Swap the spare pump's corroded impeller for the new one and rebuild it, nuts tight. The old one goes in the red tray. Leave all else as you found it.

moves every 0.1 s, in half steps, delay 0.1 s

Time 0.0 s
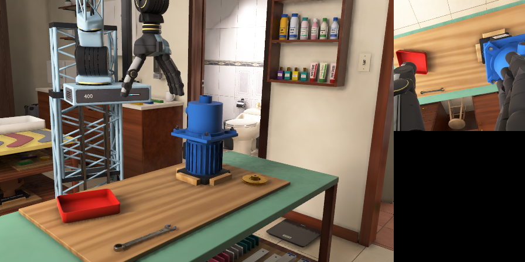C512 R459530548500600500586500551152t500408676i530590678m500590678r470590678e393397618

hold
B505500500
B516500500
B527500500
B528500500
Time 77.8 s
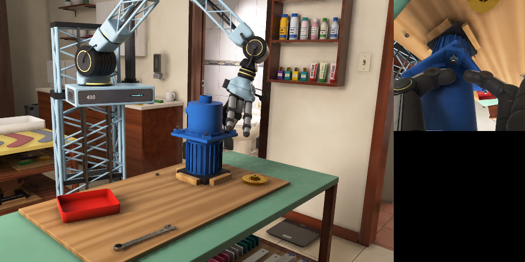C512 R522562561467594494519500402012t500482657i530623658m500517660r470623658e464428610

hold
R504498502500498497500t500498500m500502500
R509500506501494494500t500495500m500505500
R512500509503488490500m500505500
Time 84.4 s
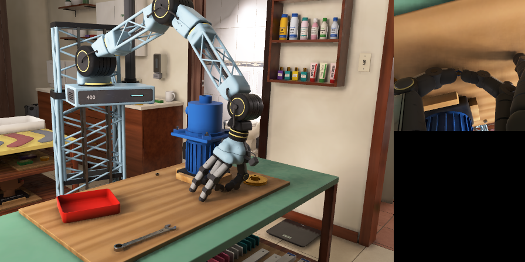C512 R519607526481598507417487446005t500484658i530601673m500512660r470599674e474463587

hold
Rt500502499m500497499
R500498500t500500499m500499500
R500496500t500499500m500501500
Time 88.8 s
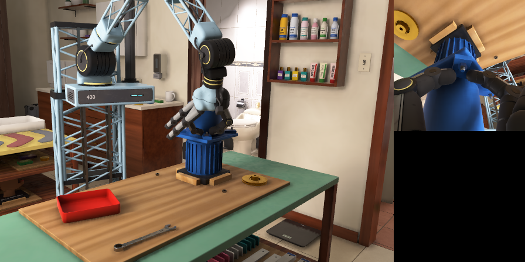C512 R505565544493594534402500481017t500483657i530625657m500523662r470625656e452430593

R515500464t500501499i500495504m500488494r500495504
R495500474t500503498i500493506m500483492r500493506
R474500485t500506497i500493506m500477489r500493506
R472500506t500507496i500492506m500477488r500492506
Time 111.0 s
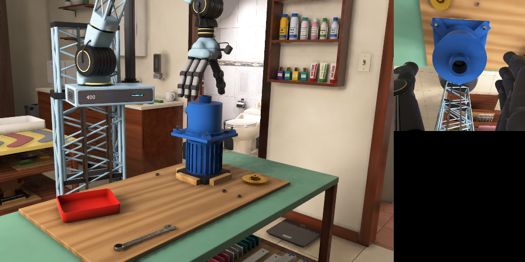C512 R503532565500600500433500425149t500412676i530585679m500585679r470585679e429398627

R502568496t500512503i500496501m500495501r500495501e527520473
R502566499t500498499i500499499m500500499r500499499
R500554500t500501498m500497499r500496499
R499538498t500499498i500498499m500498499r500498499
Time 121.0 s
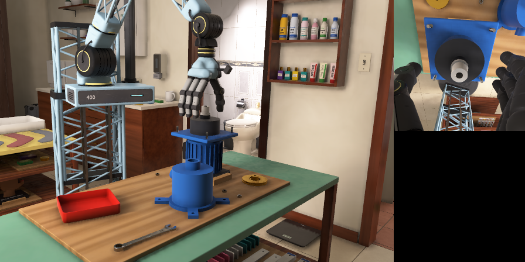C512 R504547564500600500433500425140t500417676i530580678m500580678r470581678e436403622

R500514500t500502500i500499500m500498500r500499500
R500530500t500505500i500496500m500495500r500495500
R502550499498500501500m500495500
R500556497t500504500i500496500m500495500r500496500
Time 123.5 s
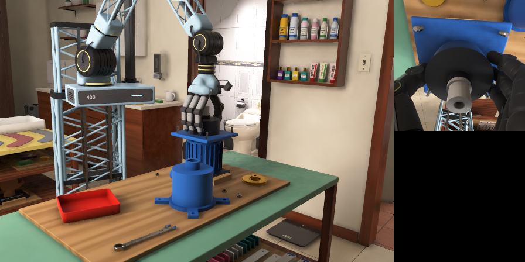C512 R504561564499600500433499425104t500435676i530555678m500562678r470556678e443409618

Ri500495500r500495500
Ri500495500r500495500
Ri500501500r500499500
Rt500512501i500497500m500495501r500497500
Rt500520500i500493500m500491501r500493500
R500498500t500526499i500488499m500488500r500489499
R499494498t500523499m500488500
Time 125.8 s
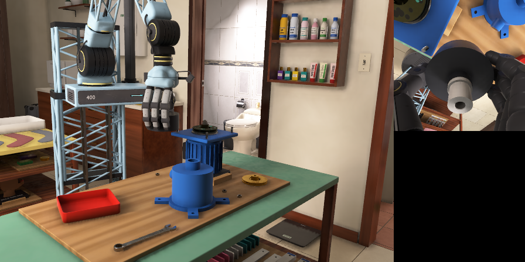C512 R467556547500600500479500402100t500437676i530552678m500561678r470553678e421402611

R458594484498464501500e503540430
R463602490498464501500
R468602491500464500500
R471596491500468500500
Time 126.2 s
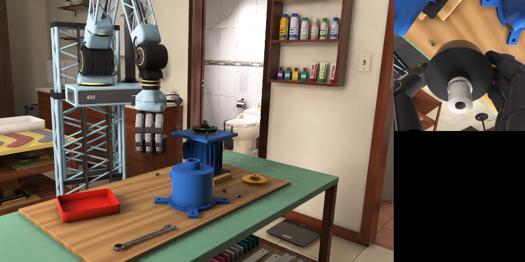C512 R458576544499600500506500400100t500437676i530552678m500561678r470553678e421410596

R475586493500472500500
R480572497500478500500
R486558498499486498500
R492540499497492500500
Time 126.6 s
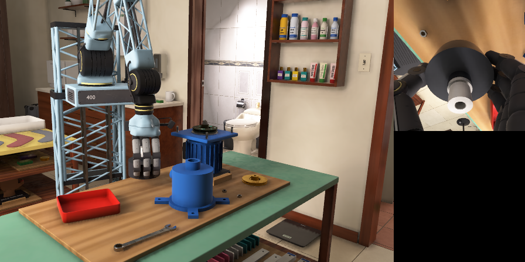C512 R453595542499600501527501404100t500437676i530552678m500561678r470553678e423421582

R497526500
R500512500
hold
hold
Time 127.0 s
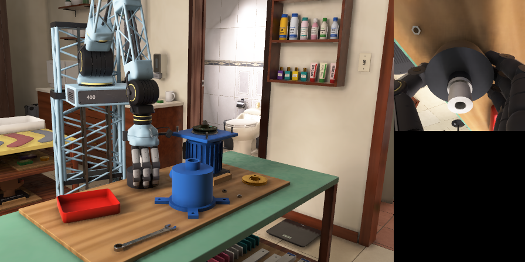C512 R452601542500600500530500405100t500437676i530552678m500561678r470553678e426425579

hold
Rt500518500i500494500r500494500
Rt500510502i500498501m500493501r500499501
Rt500495505i500529501m500502503r500529500
Rt500478502i500553491m500519502r500553491
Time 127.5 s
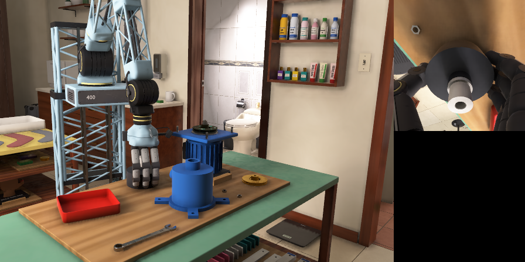C512 R452601542500600500530500405101t500437676i530553678m500562678r470554678e426425579

Rt500474500i500562481m500522500r500563481
Rt500477498i500547478m500519499r500538485
Rt500486497m500514498r500520488
Ri500511492r500511491
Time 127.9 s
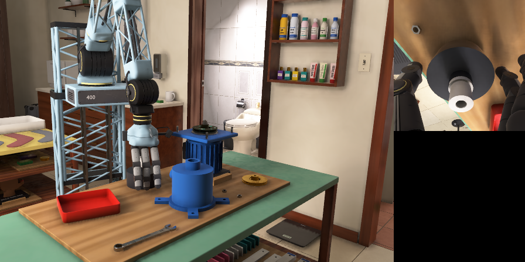C512 R452601542500600500530500405144t500415678i530614665m500583680r470613666e426425579

Rt500496498
R500498500t500497499
R500488500
R500472500
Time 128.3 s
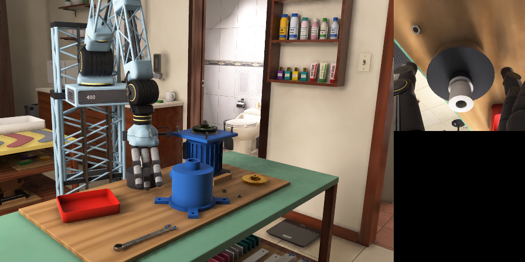C512 R452601542500600500530500405152t500408676i530625657m500591678r470623658e426425579

R500448500
R500434500
R500440500
R500460500
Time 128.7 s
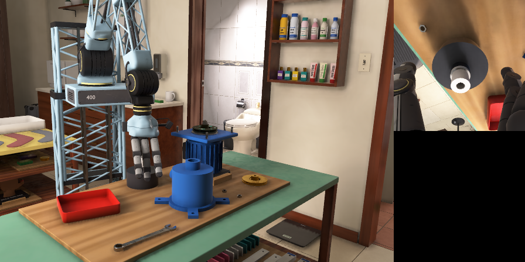C512 R452592542500600499530499405152t500407676i530625657m500591678r470624657e422419584

R503480500
hold
hold
hold
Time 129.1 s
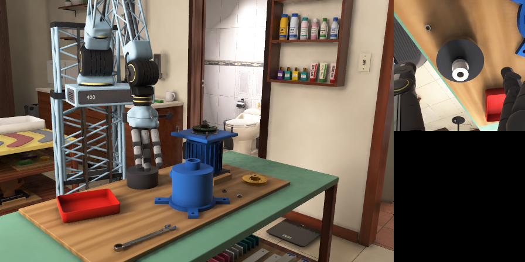C512 R452586542500600499530500405152t500407676i530625657m500591678r470624657e420415588

R499498498t500502500m500498500
R500492500t500505500m500495500
R500490500t500508500m500492500
R501492502t500510499m500490499
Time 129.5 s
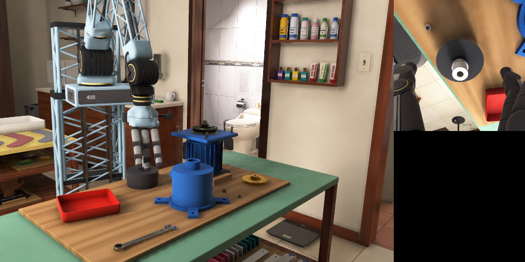C512 R452585542500600500530500405152t500409676i530625657m500588679r470624657e419415588

R500492500t500511499m500490499
R501490502500502500500t500509499m500490499
R502486503501504502500t500508500m500490500
R508484507500506503500t500506500m500490500
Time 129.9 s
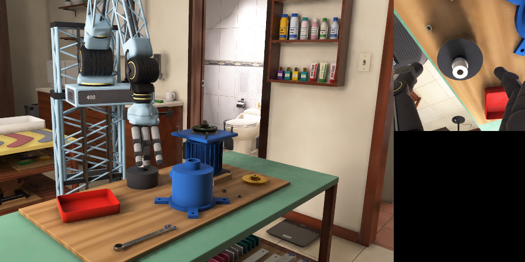C512 R452584542500600500530500405130t500421676i530625657m500575678r470624657e419414589

R512482509500508503500t500506500m500489500
R511480512500510503500t500507500m500488500
R510478510500510503500t500508500m500488500
R510478510500510503500t500508500m500488500
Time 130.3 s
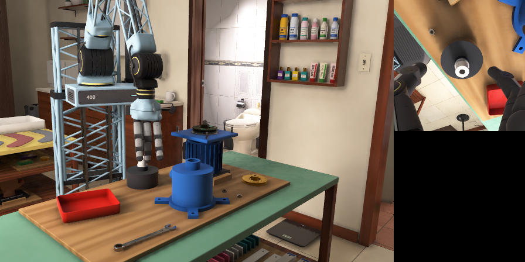C512 R454580544498600499524500403111t500428676i530625657m500563678r470624657e421412593

R513478510500510503500t500508500m500488500
R515480514498512504500t500509500m500488496
R516480515499512506500t500509500m500488491
R518478517499514506500t500510500m500489487
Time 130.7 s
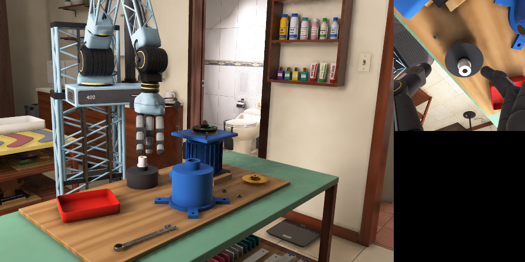C512 R457575546496600499517500401088t500437676i530625657m500548677r470624657e423409598

R519476516499514506500t500510500m500490486
R518478517499514506500t500509500m500490490
R518478517501514504500t500509496m500490495
R518478517502516506500t500510490m500490498
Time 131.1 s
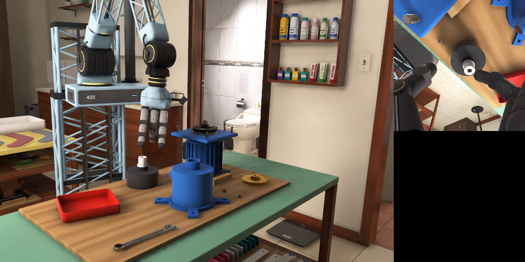C512 R460571549492600499506499400063t500447676i530625657m500534662r470624657e427407604

R518478514502516506500t500511486m500490500
R521480514499514506500t500511485m500489500
R521478514499514506500t500511490m500495500
R518478517501514504500t500509494m500495499
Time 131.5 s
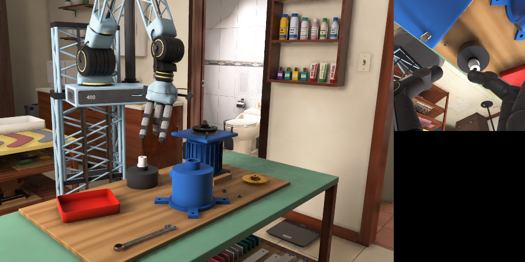C512 R464566553488599500495500400038t500461664i530625657m500522661r470624657e429406609

R516480515501514504500t500507498
R519480516502514506500t500506500
R522480513502516506500t500505501
R524482512501516504500t500506500m500499500
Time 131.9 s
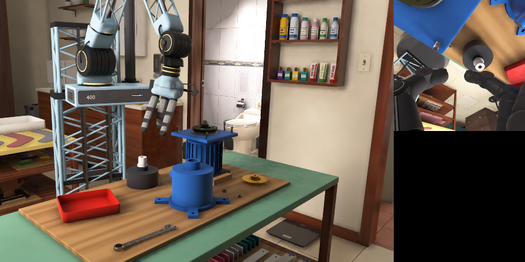C512 R468562556484599502485500401024t500470657i530625657m500518660r470624657e431405613

R521484512501514504500t500506500
R523484510501514504500t500505500
R523486510502514506500t500505500
R523486510502514506500t500505500
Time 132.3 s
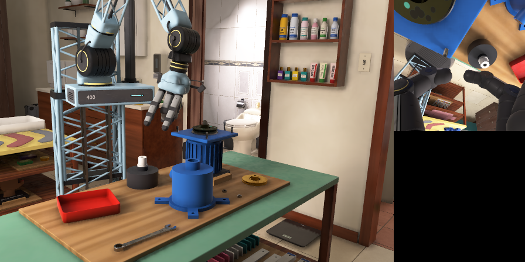C512 R473558558482598505474500403018t500476658i530625657m500517660r470624657e434405615

R524486509502514506500t500502499i500499501m500496499r500499501
R524486509502514503500t500501500i500500499m500500501r500501500
R526488508502514503500i500499500m500499500
R526490508502514503500t500501500i500501499m500502501
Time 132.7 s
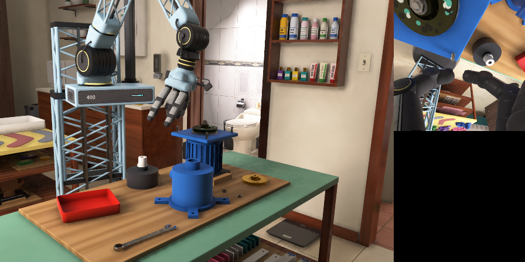C512 R478555561479597508464500407012t500480658i530624658m500515659r470624657e437406616

R528490507502514506500i500505496
R528490507502514506500i500505496
R528490507502514503500
R526492505502514503500
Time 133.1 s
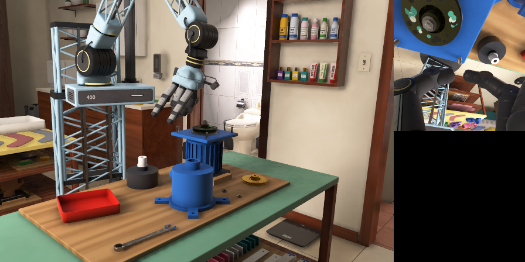C512 R483553562476596511454499411013t500480658i530625657m500517660r470625657e441408616

R530494503502514503500
R532496503504514505500
R532496503504514505500
R530496503502512503500e513514488
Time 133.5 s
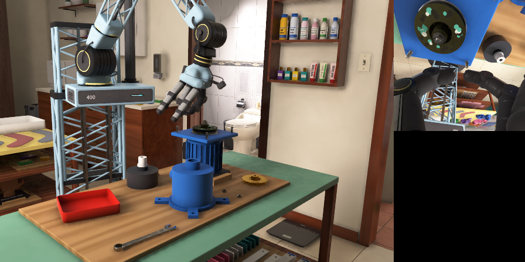C512 R490552563475596516445499416013t500480658i530624658m500517660r470625657e445410615

R528496504502512503500
R527496503504512502500
R525500504503508500500
R524502502501506502500
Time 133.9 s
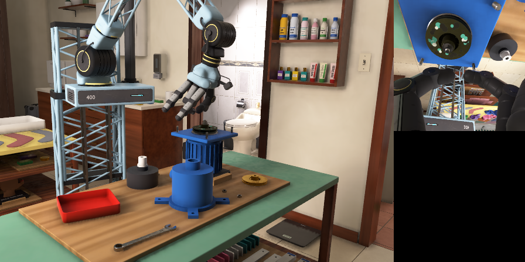C512 R496551564474594520438500422013t500480658i530623658m500517660r470625657e448414613

R520504503501504502500
R520506503501504502500
R518506501500504500500
R518504501500506500500
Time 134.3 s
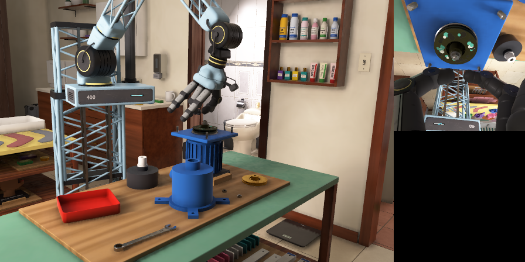C512 R500552565474594522435500424013t500480658i530623658m500517660r470625657e451416612

R511502502
R504502502
hold
hold
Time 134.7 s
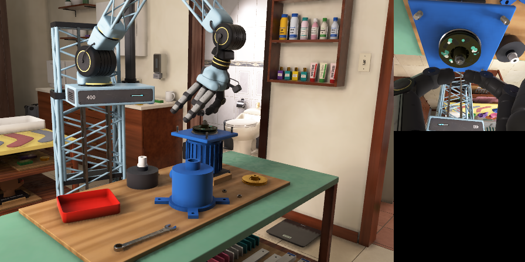C512 R503552565474594523433499426013t500480658i530623658m500517660r470625657e452417612

R492514506
R486526511502500499500
R487526510
R492518506
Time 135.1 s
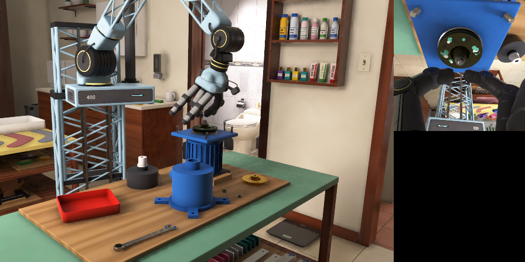C512 R502555566474594523433500426013t500480658i530623658m500517660r470625657e453417612

R500514510
R507512512
R517508502
R526502488
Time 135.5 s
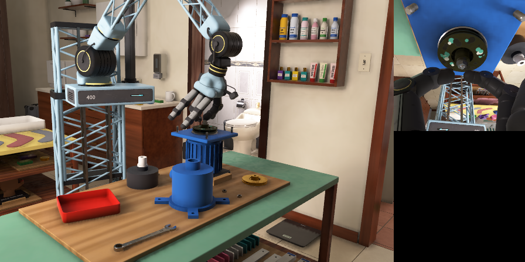C512 R501558568475594523433500426013t500480658i530623658m500517660r470625657e453418612

R531500482
R534500475
R520502463m500495497
R492502466m500491495
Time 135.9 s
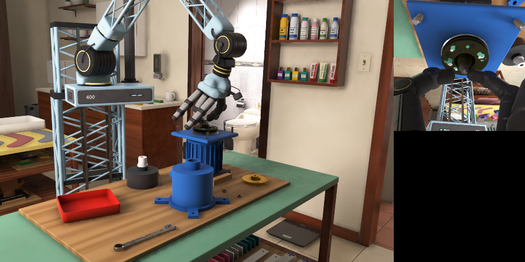C512 R505558566475594523433500426020t500480658i530623658m500524663r470625657e456421610

R468498487
R465498506m500499499
R465500516m500501501
R463502517t500504499
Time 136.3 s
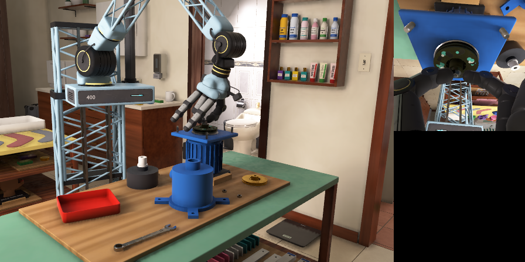C512 R503558563475594523433501426014t500478658i530623658m500516659r470625657e455421609

R485502524t500504499
R514502529t500504500
R535500517t500501500
R532500493
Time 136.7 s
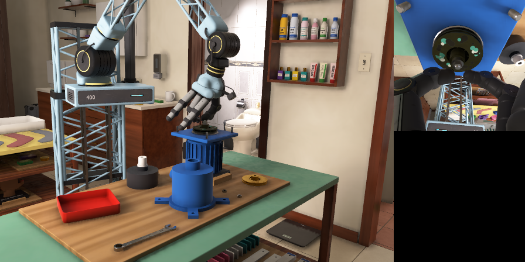C512 R500559567475594523433501426012t500481658i530623658m500517660r470625657e453418611

R530498480t500499500
R535500477
R514502475m500494497
R484500472m500492496
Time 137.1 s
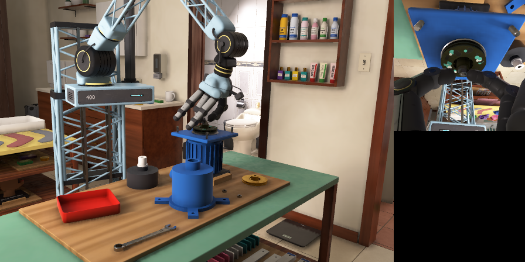C512 R506558564474594523433500426019t500481658i530623658m500523663r470625657e456422610

R466500485m500494497
R468500507m500499500
R463502517
R463500517t500503499
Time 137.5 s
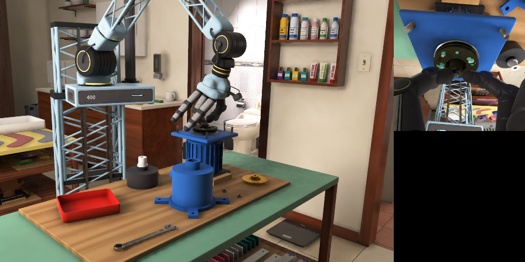C512 R503558563475594523433501426014t500478658i530623658m500516659r470625657e455421609

R487502522t500504499
R517500530
R533500518
R531500495t500500501
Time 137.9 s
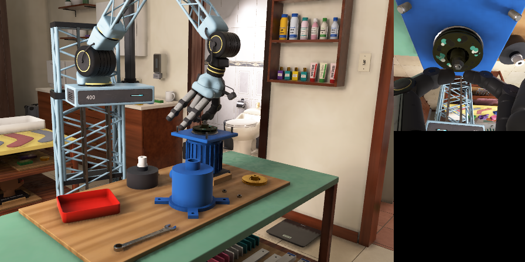C512 R501558567475594523433501426012t500481658i530623658m500516660r470625657e453418612

R530500480t500499500
R533502478
R515504474
R484502472m500494497
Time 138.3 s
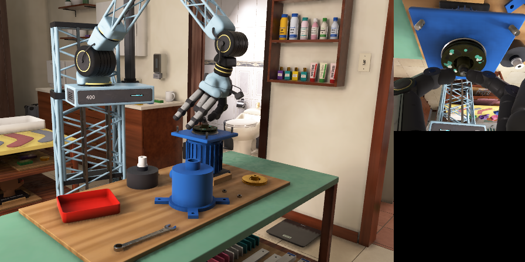C512 R506558565475594523433500426018t500481658i530623658m500522662r470625657e456421610

R466498485m500496498
R468500507m500499499
R465502516t500503499
R463500517m500501501
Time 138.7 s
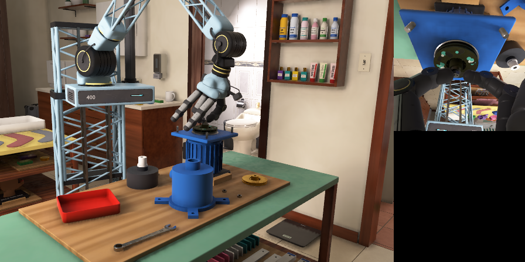C512 R503558562475594523433501426015t500478658i530623658m500516659r470625657e455421609

R485502524t500504500
R517502530t500504500
R535500517t500501500
R532500493
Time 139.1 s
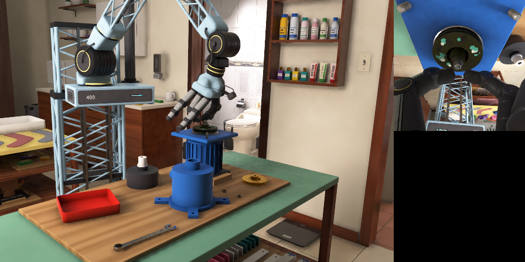C512 R501558567475594523433500426013t500481658i530623658m500517660r470625657e453418612

R528500481
R532500479m500498499
R512502476m500495498
R484502472m500493497
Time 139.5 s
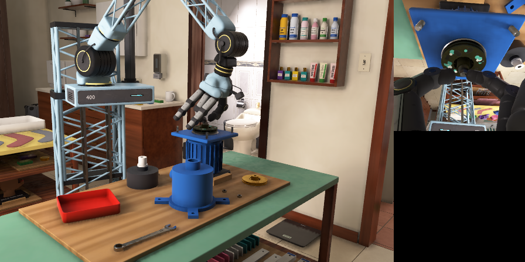C512 R506558565475594523433500426018t500481658i530623658m500522662r470625657e457421610

R466500485
R466500505m500499500
R463502517
R463500517t500503499m500501501
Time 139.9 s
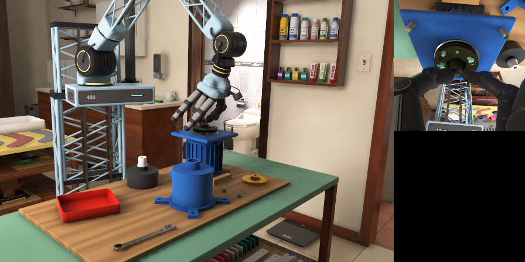C512 R503558563475594523433501426014t500478659i530623658m500516659r470625657e455421609

R485502524t500504499
R516502528
R535500517t500501500
R532500493
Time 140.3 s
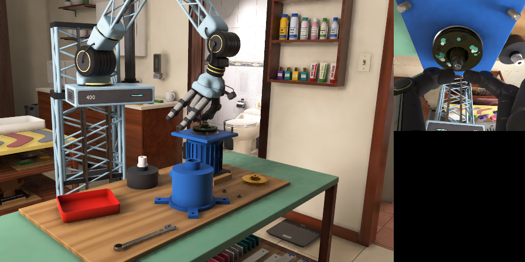C512 R500558567475594523433500426012t500481658i530623658m500517660r470625657e453418612

R528500481
R532500479m500498499
R512504476m500496498
R484502472m500494497
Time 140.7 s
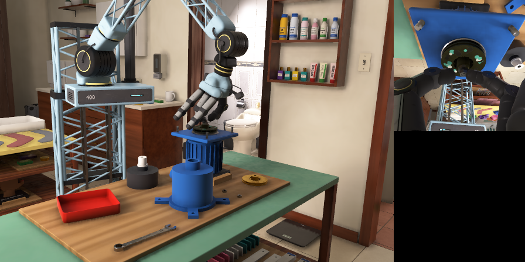C512 R506558564475594523433500426017t500481658i530623658m500522662r470625657e457421611

R466500485m500495498
R468498507m500499500
R463500517
R461500514t500503499
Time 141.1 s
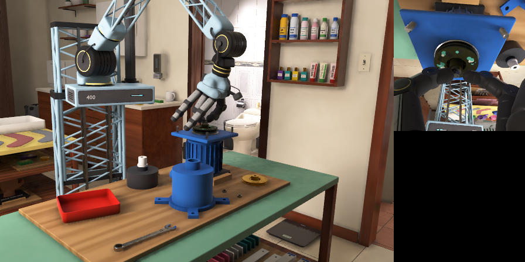C512 R503558563475594523433501426014t500478659i530623658m500516659r470625657e455421610

R470496513t500504498
R487488512
R497488510
Rt500500501
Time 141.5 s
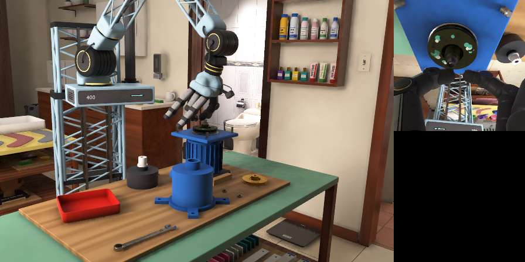C512 R498557565475594523433500426012t500481658i530623658m500516660r470625657e452417612

hold
hold
R517506512
R533514521e516512498
